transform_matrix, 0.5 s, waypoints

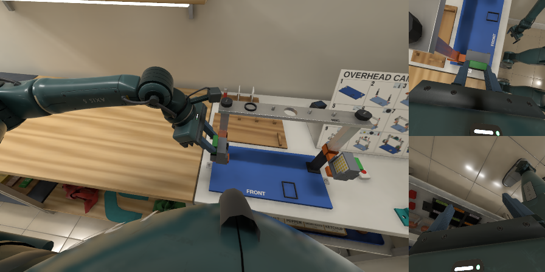R 137 -355 429, 0 -1 -100, -66 75 -1, 110. L 396 35 974, 13 -52 -84, -99 0 -15, 35. Base. Head 9 49. Camera 107 12 1327, 65 10 -75, 15 -99 0
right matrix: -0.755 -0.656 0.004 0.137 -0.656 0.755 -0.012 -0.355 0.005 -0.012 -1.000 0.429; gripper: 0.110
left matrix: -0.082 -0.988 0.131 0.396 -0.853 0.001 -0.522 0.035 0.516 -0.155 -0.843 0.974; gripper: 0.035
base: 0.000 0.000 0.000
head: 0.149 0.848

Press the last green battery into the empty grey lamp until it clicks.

right matrix: -0.756 -0.655 0.004 0.138 -0.655 0.756 -0.011 -0.355 0.004 -0.011 -1.000 0.430
left matrix: -0.041 -0.997 0.065 0.396 -0.860 0.002 -0.510 0.034 0.508 -0.077 -0.858 0.964; gripper: 0.000
head: 0.151 0.848
